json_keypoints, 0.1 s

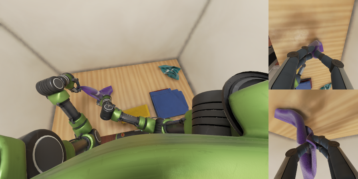R 406 199 986, 40 54 -74, -84 53 -7, 0, tips 0 -5 146, 12 4 147, -12 5 147. L 471 298 1126, 14 0 -99, 98 -15 14, 0, tips 0 9 145, 12 -4 147, -12 -7 145. Base. Head -12 64. Camera 93 -12 1722, 43 -9 -90, -21 -98 0
{"right": {"points": [358.2, 134.2, 1074.7, 414.9, 193.7, 986.7, 398.0, 204.4, 985.3], "thumb": [0.0, -5.3, 146.1], "index": [11.5, 4.0, 146.7], "middle": [-11.5, 4.8, 147.4]}, "left": {"points": [454.1, 297.9, 1244.5, 480.9, 296.4, 1127.0, 461.3, 299.4, 1124.3], "thumb": [0.0, 8.6, 144.6], "index": [11.5, -4.1, 147.1], "middle": [-11.5, -7.4, 145.1]}, "base": [0.0, 0.0, 0.000], "head": [-0.211, 1.116]}

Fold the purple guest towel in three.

{"right": {"points": [377.2, 114.8, 1114.1, 427.9, 168.2, 1018.8, 410.2, 177.3, 1016.6], "thumb": [0.0, 26.4, 125.2], "index": [11.5, -19.9, 133.1], "middle": [-11.5, -19.9, 132.4]}, "left": {"points": [460.2, 294.1, 1260.2, 490.0, 292.4, 1143.5, 470.6, 295.7, 1140.2], "thumb": [0.0, -19.8, 126.3], "index": [11.5, 21.8, 132.8], "middle": [-11.5, 12.8, 134.7]}, "base": [0.0, 0.1, 0.000]}
